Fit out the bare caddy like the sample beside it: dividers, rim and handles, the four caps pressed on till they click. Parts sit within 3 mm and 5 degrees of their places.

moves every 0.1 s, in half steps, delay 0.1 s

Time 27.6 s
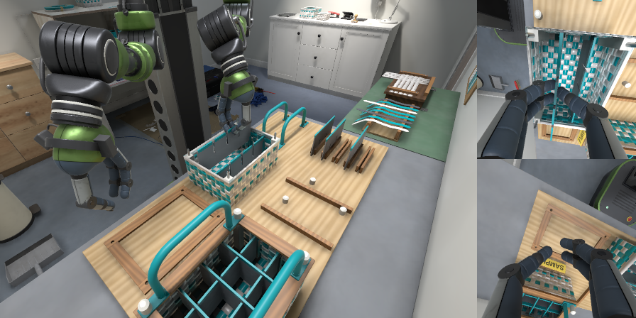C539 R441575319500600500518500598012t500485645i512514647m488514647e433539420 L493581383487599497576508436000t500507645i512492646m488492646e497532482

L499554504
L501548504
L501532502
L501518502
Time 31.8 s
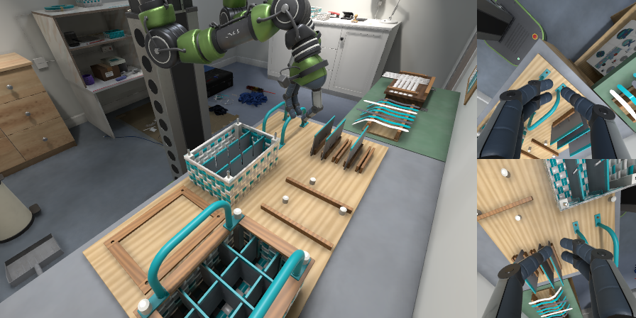C539 R543573390501599510436493577012t500485645i512514647m488514647e452537426 L557575461499600499600501500011t500515645i512486647m488486646e493539531

R603516573504474499500
R597524568504476499500 L505500509
R586532559504480499500
R561538543504486499500
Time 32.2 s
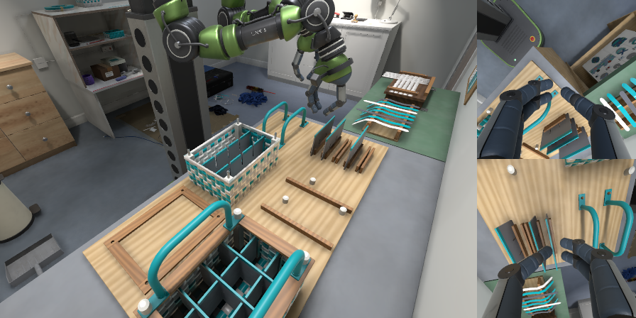C539 R561577403500599513426491566012t500485645i512514647m488514647e465533426 L560575464500600500600500503011t500515645i512486647m488486646e492539531

R532540525501492497500
R510534509501496497500
R499524503
R497512499
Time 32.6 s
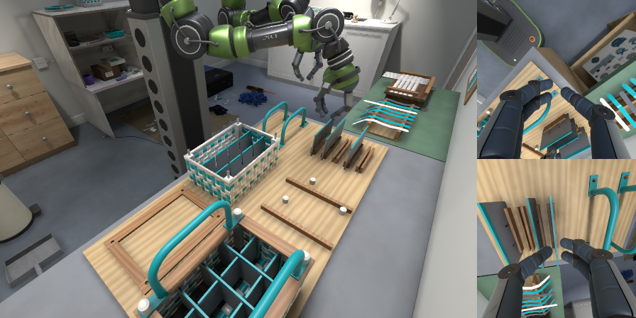C539 R566583406499599513423491563012t500485645i512514647m488514647e468532426 L560575464500600500600500503011t500515645i512486647m488486646e492539531

R497506499
hold
R498500501
hold
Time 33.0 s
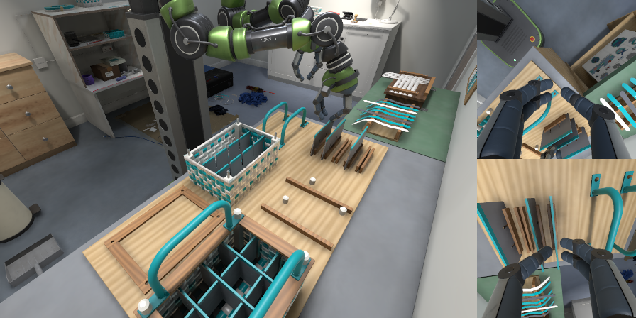C539 R566585406500599514423491563012t500485645i512514647m488514647e467532426 L560575464500600500600500503011t500515645i512486647m488486646e492539531

hold
hold
hold
R497498499 L497498497
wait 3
R496520499
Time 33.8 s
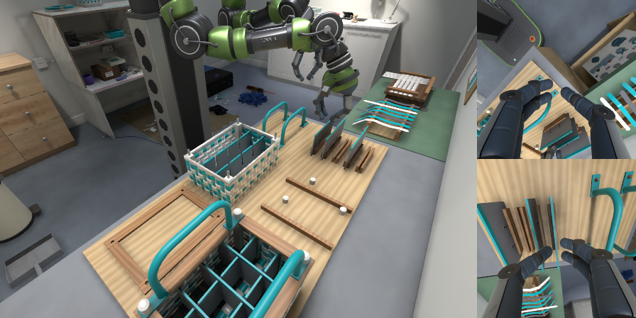C539 R566585405500599514423491563012t500485645i512514647m488514647e467532426 L560575463500600500600500503011t500515645i512486647m488486646e492539531

R496538499
R494548500
R497540499
R498526501
